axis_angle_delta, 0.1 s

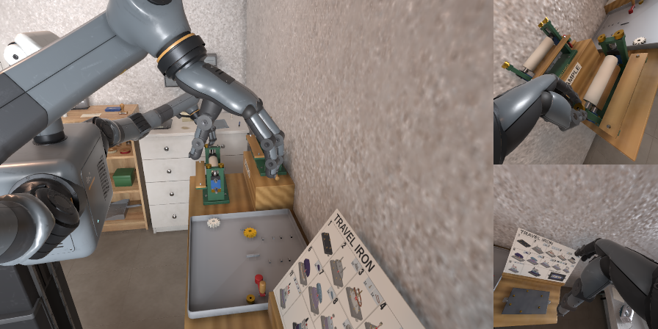R 413 -329 590, 0 0 -100, 91 -42 0, 96, tips 17 -13 122, 29 106 123, 6 107 125, -18 107 121. L 464 694 196, 0 0 -100, -80 60 0, 11, tips 25 -33 123, 25 -65 125, 6 -56 123, -14 -43 57. Base. Camera 340 -730 775, 20 88 -44, 97 -22 1

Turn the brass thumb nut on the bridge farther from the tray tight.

right position: -0.1 -0.2 0.0; rotation: 0.98 -0.19 -0.06 0.1; thumb: 0.0 0.0 0.0; ring: 0.0 0.0 0.0
left position: -0.1 -0.2 0.2; rotation: 0.43 0.00 0.90 0.4; gripper: 0.0; thumb: -0.8 -3.8 -2.0; index: -0.2 2.8 -1.2; middle: 0.0 1.2 -0.7; ring: 0.0 0.1 0.0
base: 0.0 0.0 0.0
